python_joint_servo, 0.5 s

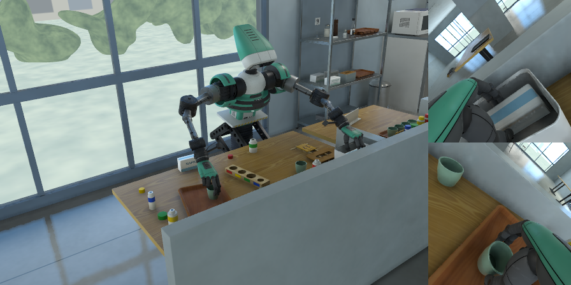R joints 103 74 -108 58 110 -34 -17, 597 -624 43, 7 -2 -100, 99 -14 8, 52, tips 15 12 124, 24 79 126, 6 79 125, -11 42 56, -22 42 51. L joints 81 25 -67 68 30 -55 49, 762 123 70, 24 0 -97, -97 -1 -24, 44, tips 15 -17 125, 23 -76 126, 6 -76 125, -10 -43 56, -22 -42 51. Torso joints 161. Base. Camera 1889 -1398 913, -78 48 -39, 54 84 -6
right.servo_j([1.804, 1.299, -1.877, 1.008, 1.927, -0.601, -0.290])
right.gripper.move(0.052)
right.move_thumb(0.015, 0.012, 0.124)
right.move_index(0.024, 0.079, 0.126)
right.move_middle(0.006, 0.079, 0.125)
right.move_ring(-0.011, 0.042, 0.056)
right.move_little(-0.022, 0.042, 0.051)
left.servo_j([1.411, 0.430, -1.161, 1.182, 0.525, -0.967, 0.849])
left.gripper.move(0.044)
left.move_thumb(0.015, -0.017, 0.125)
left.move_index(0.023, -0.076, 0.126)
left.move_middle(0.006, -0.076, 0.125)
left.move_ring(-0.010, -0.043, 0.056)
left.move_little(-0.022, -0.042, 0.051)
torso.move(0.161)
base.move(0.000, 0.000, 0.000)

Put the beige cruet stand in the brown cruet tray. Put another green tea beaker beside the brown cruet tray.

right.servo_j([1.823, 1.307, -1.872, 1.019, 1.906, -0.619, -0.276])
right.gripper.move(0.063)
right.move_thumb(0.015, 0.008, 0.124)
right.move_index(0.024, 0.085, 0.126)
right.move_middle(0.006, 0.086, 0.125)
right.move_ring(-0.010, 0.040, 0.062)
right.move_little(-0.021, 0.039, 0.059)
left.servo_j([1.421, 0.433, -1.154, 1.192, 0.533, -0.984, 0.842])
left.gripper.move(0.045)
